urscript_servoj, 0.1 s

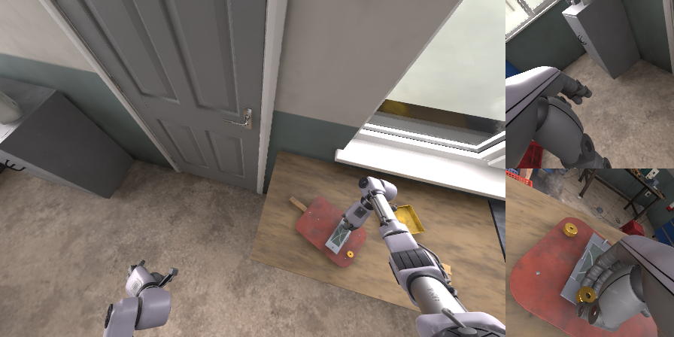R joints 7 33 58 58 -100 -144, 279 -489 57, 1 0 -100, -55 83 0, 16, tips 15 30 124, 22 62 125, 5 61 125, -12 43 55, -28 40 51. L joints -32 26 130 164 75 -107, 294 325 179, 13 2 -99, -61 -79 -9, 96, tips 15 12 123, 26 -105 124, 5 -106 125, -16 -106 122, -40 -102 103. Torso joints 659. Base. Head -15 63. Camera 221 -16 952, 44 -12 -89, -26 -97 0
servoj([0.1281, 0.5827, 1.0137, 1.0134, -1.7430, -2.5048]) # right
rq_move(211) # right
set_thumb([0.015, 0.030, 0.124]) # right
set_index([0.022, 0.062, 0.125]) # right
set_middle([0.005, 0.061, 0.125]) # right
set_ring([-0.012, 0.043, 0.055]) # right
set_little([-0.028, 0.040, 0.051]) # right
servoj([-0.5532, 0.4495, 2.2628, 2.8561, 1.3163, -1.8656]) # left
rq_move(0) # left
set_thumb([0.015, 0.012, 0.123]) # left
set_index([0.026, -0.105, 0.124]) # left
set_middle([0.005, -0.106, 0.125]) # left
set_ring([-0.016, -0.106, 0.122]) # left
set_little([-0.040, -0.102, 0.103]) # left
set_torso([0.659])
set_base([0.000, 0.000, 0.0000])
set_head([-0.2606, 1.0986])

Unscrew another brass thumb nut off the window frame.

servoj([0.1770, 0.4990, 0.9990, 0.7330, -1.8543, -2.8014]) # right
rq_move(252) # right
set_thumb([0.018, 0.062, 0.110]) # right
set_index([0.021, 0.044, 0.118]) # right
set_middle([0.005, 0.045, 0.117]) # right
set_little([-0.027, 0.040, 0.050]) # right
servoj([-0.5538, 0.4495, 2.2627, 2.8586, 1.3156, -1.8654]) # left
set_base([0.000, 0.000, 0.0004])
